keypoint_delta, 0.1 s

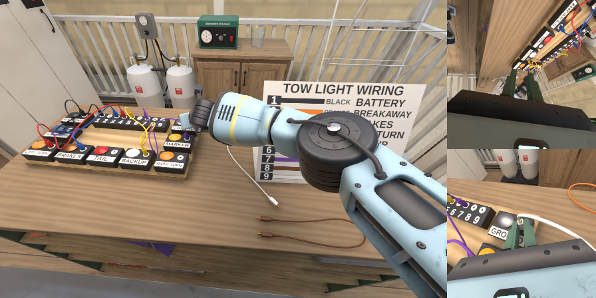R -115 415 533, -32 63 71, 92 2 39, 11. L -436 234 180, 46 76 46, -26 -38 89, 21. Base. Head 5 47. Camera 1347, 0 73 68, 100 0 0

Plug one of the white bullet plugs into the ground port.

R500507502511506501492505492 L500500502499501501499501501 B500500500
